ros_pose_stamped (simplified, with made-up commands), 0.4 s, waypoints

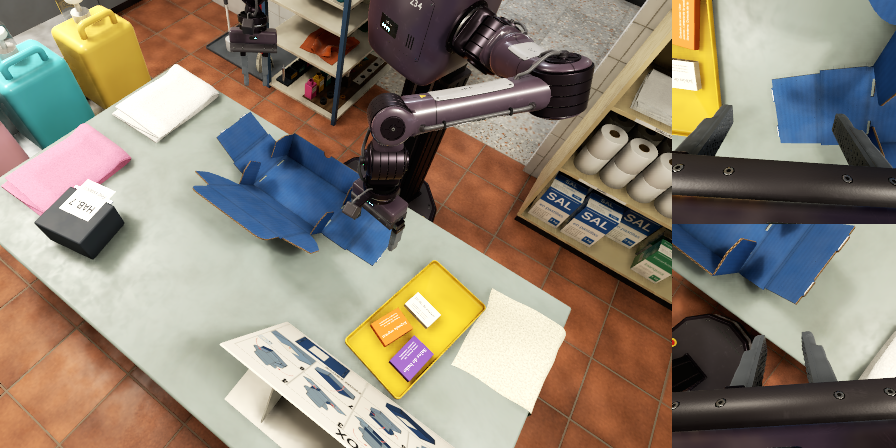R 474 -150 1011, 22 31 -92, 84 -55 2, 35. L 503 353 980, 0 10 -99, 5 -99 -10, 100. Base. Camera 916 622 1749, -39 -36 -85, -78 62 9
right_pose: {position: {x: 0.4737, y: -0.1497, z: 1.0105}, orientation: {x: -0.863, y: -0.467, z: -0.174, w: 0.085}}
right_gripper: {position: 0.0345}
left_pose: {position: {x: 0.5025, y: 0.3528, z: 0.9800}, orientation: {x: -0.998, y: -0.026, z: -0.001, w: 0.052}}
left_gripper: {position: 0.1001}
base: {forward: 0.0000, left: 0.0000, turn_left: 0.000}

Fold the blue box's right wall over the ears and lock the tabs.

right_pose: {position: {x: 0.4581, y: -0.0491, z: 0.9996}, orientation: {x: -0.761, y: -0.623, z: -0.141, w: 0.107}}
right_gripper: {position: 0.0596}
left_pose: {position: {x: 0.5098, y: 0.4544, z: 0.9644}, orientation: {x: -0.954, y: -0.288, z: -0.023, w: 0.075}}
